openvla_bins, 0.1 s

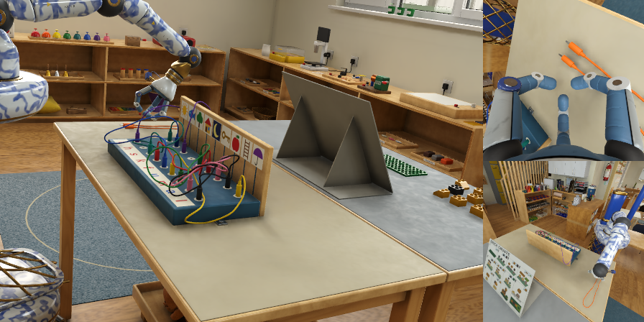R -331 -155 1851, -63 78 -4, 64 55 54, 26, tips 0 -21 132, 18 11 133, -19 10 133. Base. Camera 1244, 12 -95 -30

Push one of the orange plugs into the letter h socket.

123 131 130 128 128 128 47 128 128 128 128 128 128 128 128 128 128 128 128
